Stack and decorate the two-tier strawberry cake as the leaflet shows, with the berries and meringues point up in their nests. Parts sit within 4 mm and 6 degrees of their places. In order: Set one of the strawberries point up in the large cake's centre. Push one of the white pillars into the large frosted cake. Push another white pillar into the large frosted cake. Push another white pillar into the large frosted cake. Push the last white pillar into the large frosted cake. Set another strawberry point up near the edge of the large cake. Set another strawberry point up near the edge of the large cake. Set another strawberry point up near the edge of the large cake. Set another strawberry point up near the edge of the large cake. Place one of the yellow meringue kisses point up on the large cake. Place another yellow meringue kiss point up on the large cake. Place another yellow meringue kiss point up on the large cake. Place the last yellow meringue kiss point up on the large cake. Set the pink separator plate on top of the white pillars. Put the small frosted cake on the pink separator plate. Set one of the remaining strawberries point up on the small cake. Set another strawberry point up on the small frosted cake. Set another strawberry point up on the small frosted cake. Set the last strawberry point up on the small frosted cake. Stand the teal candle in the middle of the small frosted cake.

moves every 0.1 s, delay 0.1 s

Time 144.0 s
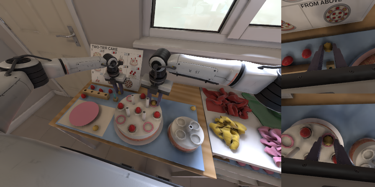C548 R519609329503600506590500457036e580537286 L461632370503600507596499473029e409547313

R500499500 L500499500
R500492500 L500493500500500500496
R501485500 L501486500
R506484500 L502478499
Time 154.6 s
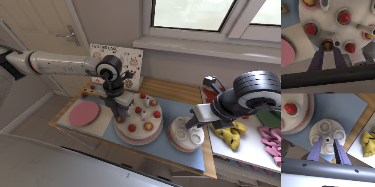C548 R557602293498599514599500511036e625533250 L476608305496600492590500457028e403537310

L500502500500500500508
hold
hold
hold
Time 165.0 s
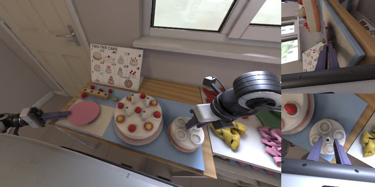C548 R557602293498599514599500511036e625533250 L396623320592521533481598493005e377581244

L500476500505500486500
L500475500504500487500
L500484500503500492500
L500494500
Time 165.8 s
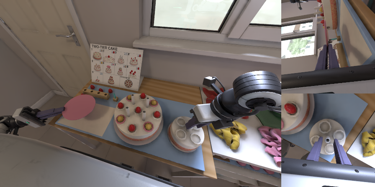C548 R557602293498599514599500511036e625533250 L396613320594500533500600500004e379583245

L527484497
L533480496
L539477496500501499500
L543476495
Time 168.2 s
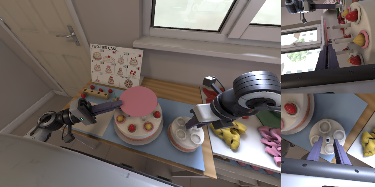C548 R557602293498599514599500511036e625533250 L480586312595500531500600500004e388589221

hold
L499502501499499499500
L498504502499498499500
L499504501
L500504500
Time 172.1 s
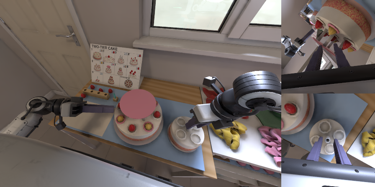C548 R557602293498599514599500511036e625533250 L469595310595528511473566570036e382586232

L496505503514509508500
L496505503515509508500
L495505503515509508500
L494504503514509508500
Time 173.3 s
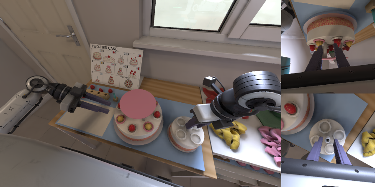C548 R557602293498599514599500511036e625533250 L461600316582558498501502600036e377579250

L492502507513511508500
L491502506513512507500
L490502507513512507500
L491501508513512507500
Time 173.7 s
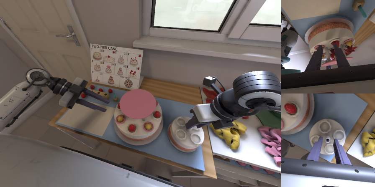C548 R557602293498599514599500511036e625533250 L457601319574567497519484597036e375575256

L491501508512512508500
L490501508512512508500
L489500508512512507500
L489499508512513507500
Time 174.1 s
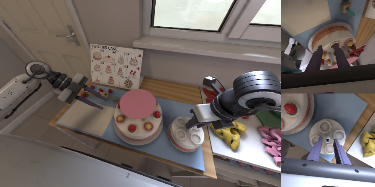C548 R557602293498599514599500511036e625533250 L453601322565576497539470587036e374571261

L490498509511513508500
L490498509511513508500
L489498509511513508500
L489497509510514508500
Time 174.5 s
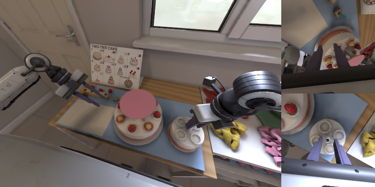C548 R557602293498599514599500511036e625533250 L448600326555583498559462571036e373565266

L489496510510514508500
L488496510510514508500
L488496510510514508500
L488495511509514508500
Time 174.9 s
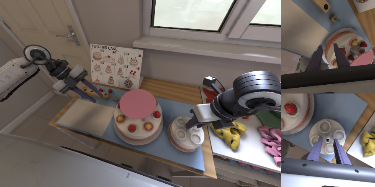C548 R557602293498599514599500511036e625533250 L443599330544590501578462550036e373560271

L489494511509514508500
L489493511509514509500
L488493510509514509500
L488492511508514509500
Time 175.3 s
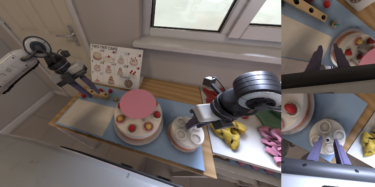C548 R557602293498599514599500511036e625533250 L438596335533594505591467527036e374558275

L488491511507515510500
L489490511507515510500e504492512
L489490511507515509500e502490509
L489489511507514509500e501487508
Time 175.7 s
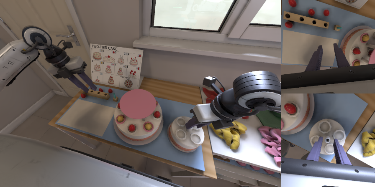C548 R557602293498599514599500511036e625533250 L433591340520598509598480502036e376556280

L489489511507514510500e503490509
L489488511506514510500e503489509
L491489509504512508500e502489507
L494492506503508506500e501493504
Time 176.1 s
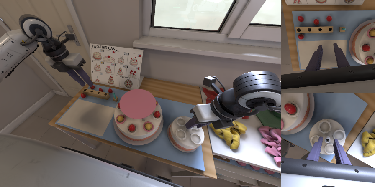C548 R557602293498599514599500511036e625533250 L428586344509599514598494481036e377551284

L498497503e500495502
Le500498501
hold
hold
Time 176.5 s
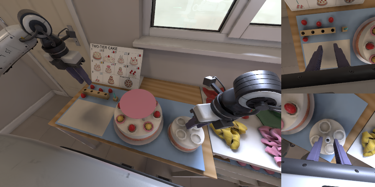C548 R557602293498599514599500511036e625533250 L428585345507599515598497478036e377549284

L498498501501502502500e499493499
L497496503502504503500e500494500
L498497502501503502500
hold
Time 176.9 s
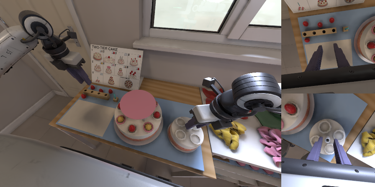C548 R557603293498599514599500511036e625533250 L427586346504598517597500474036e377550284

hold
hold
R499513500500501500493
R499525499500502500500
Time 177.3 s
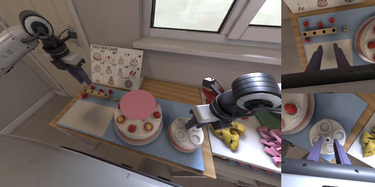C548 R557605293498599514599500510036e625534250 L427586346504599517597500474036e377550284

R500523499
R500513500
R499505500
hold
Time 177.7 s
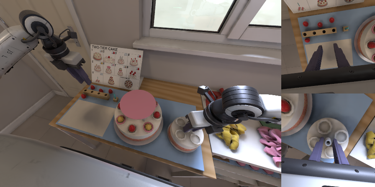C548 R557612293498599514600500509029e625538250 L427586346504599517597500474036e377550284

R500500500
R501500500501500500471
hold
hold
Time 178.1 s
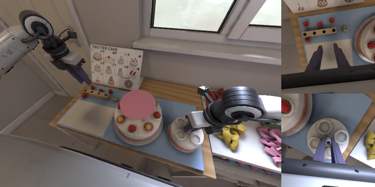C548 R557612293499599514600500509017e625538250 L427586346504599517597500474036e377550284

hold
R500499500 L501501501
R500493500 L504506507500499500500e504502505
R500485500 L509513515500498500500e508504510
R500472501 L513520523500496500500e515507518
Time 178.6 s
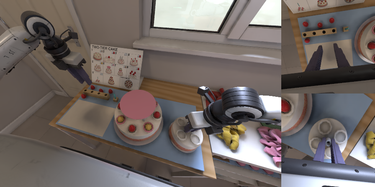C548 R557611293499599514600500509016e625537250 L428588348504599516597500475036e379551287

R499459501 L516526528499495500500
R497449502 L518531531499494500500
R494444503 L519536533500493500500
R488444505e490472510 L519540532500494500500
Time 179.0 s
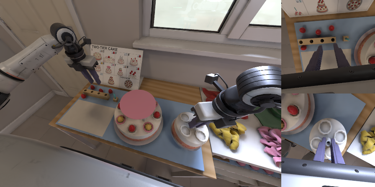C548 R556596293499599513600500509016e624531250 L434598358503599515598500482036e386555294

R480447509e484470517 L517542529500495500500
R471452513e476470524 L512540522500496501500
R465457514501499500500e471473527 L508535515500497500500
R459464516e465476529 L504527508
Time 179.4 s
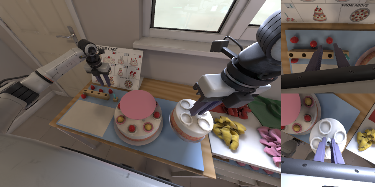C548 R546573297499599513600500509015e614516261 L442617371501599513600500490036e399564302

R455470518e461479529 L501520503
R452477520501499501500e457482528 L500511500
R450482520e455484525
R450488520501499500500e453489523
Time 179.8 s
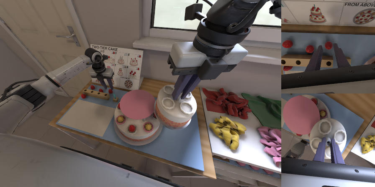C548 R527562305498599513599500511015e595508273 L443624373501599513600500491036e400565301

R449494521501499500500e451494521
R450501521e452498518
R453506519501499501500e456500514
R466508514e469503509
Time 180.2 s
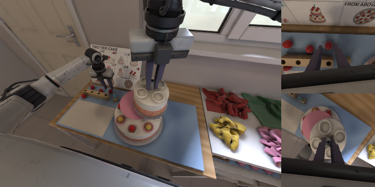C548 R505561314499599513599500512015e573507281 L443624373501599514600500491036e400565301

R482509508e483504505
R494509504e494503502
R499506501
R500502500
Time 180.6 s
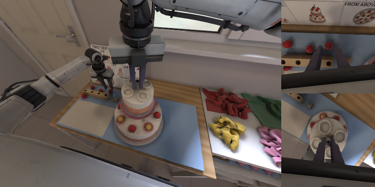C548 R497566317498599514599500512015e569508283 L443624373501599514600500491036e400565301

hold
hold
hold
R500500500
R500503500 L500502500
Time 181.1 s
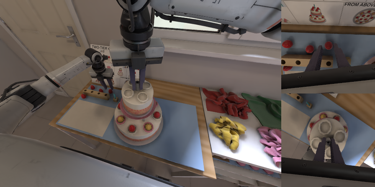C548 R497567317498599514599500513015e569509283 L443624373502599514600500491036e400565301

R500503499 L500512500
R500501499 L501522499501500501500
L501520499
R500499500 L501512500500500500500
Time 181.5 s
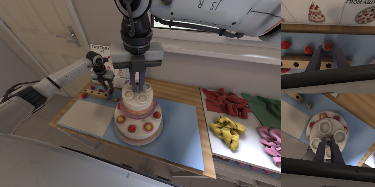C548 R497569317498599514599500512015e569510283 L443631372501599514600501491036e400568301

hold
hold
hold
R500500499500500500521 L500500500500500500491
hold
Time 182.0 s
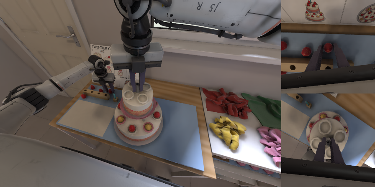C548 R497569317498599514599500512015e569510283 L443633373501599514600500491036e401568301

hold
hold
L500500499500500500495
hold
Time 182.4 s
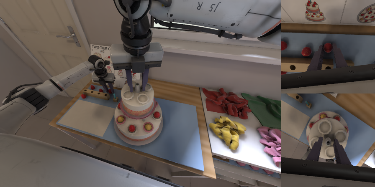C548 R497569317498599514599500512036e569510284 L443633373501599514600500491029e401568301

R500495500 L500496500
R500485500 L500489500500500500508
R502478499 L500480500
R505477497 L500472499
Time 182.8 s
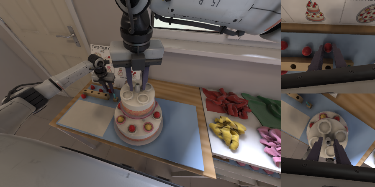C548 R497565317498599514599500513036e569507283 L443630372501599514600500491028e400567301

R514481494500502500500 L504463497
R525487489500504500500 L509455492
R536496484501506500500 L514451487e502489506
R544505481501507500500 L518452484e502485507
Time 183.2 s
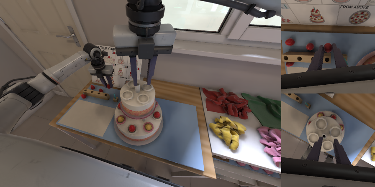C548 R505558314499599515600500509036e579505279 L445612370501599514600500491029e399561303

R547512479500508500500 L521455481e501476509
R548517479500508499500 L523457478e500469509
R547519479500508499500 L525460476e502468509
R546521479500508500500 L527462475e503467508
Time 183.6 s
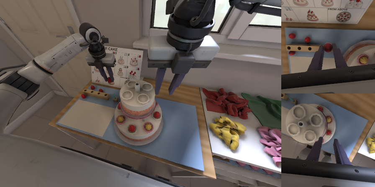C548 R523563306500599516600500498036e594507273 L454595363501599515600501491029e400553306

R546522480499507500500 L529464474e507464509
R545523480499507499500 L530465472e508463508
R544524480500507499500 L530466471e511462506
R544524480501507499500 L531468471e513462505
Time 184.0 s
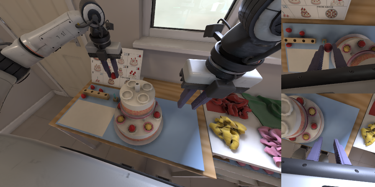C548 R545573296502599517599500486036e616516258 L468577350501599514600501491029e403533310

R541523481500507499500 L533471470e517461504
R535520484500506499500 L534473469e520458502
R528517488500505500500 L533479469e521465501
R521513491500503500500 L531485470e523478503
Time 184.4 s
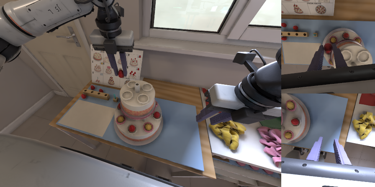C548 R562583289504598517597500476036e627523242 L482565336500599514600501491029e412516312

R513508494500502499500 L525494476e519490504
R505503498 L515502486
L507507494
L502509499
